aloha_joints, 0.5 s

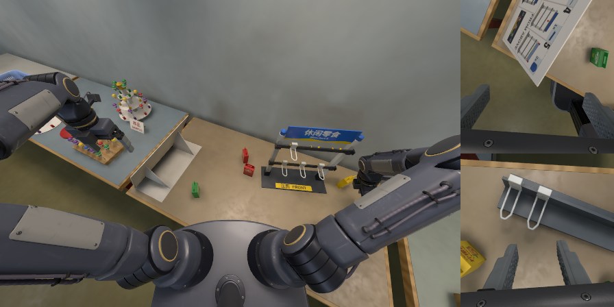R joints 46 32 -3 98 -58 42 104, 291 -603 147, -22 -35 -91, -94 32 10, 45. L joints 18 3 -2 93 -19 78 -17, 371 411 402, 0 0 -100, 0 -100 0, 110. Torso joints 566. Base. Head 0 54. Camera 45 -1 829, 58 0 -81, 0 -100 0
[0.314, 0.056, -0.035, 1.618, -0.333, 1.357, -0.296, 1.00, 0.807, 0.560, -0.047, 1.709, -1.012, 0.742, 1.814, 0.41, 0.566, 0.000, 0.000, 0.000, 0.002, 0.950]

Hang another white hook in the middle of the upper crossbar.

[0.315, 0.054, -0.035, 1.620, -0.333, 1.356, -0.297, 1.00, 0.756, 0.766, -0.197, 1.529, -0.998, 0.796, 2.242, 0.41, 0.566, 0.000, 0.000, 0.000, 0.003, 0.950]
